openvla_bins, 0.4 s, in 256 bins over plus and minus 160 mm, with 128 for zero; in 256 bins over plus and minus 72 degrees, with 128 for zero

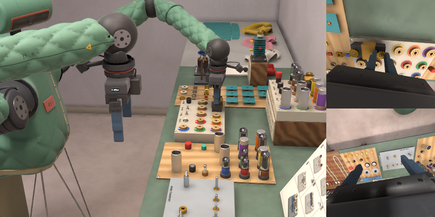R -91 34 987, 3 90 43, 7 -43 90, 110. L 216 -35 1739, 3 90 42, -28 42 -86, 22. Base. Camera 793, -3 -91 -42

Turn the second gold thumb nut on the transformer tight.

128 128 128 128 128 128 255 128 128 128 130 200 162 0 128 128 128
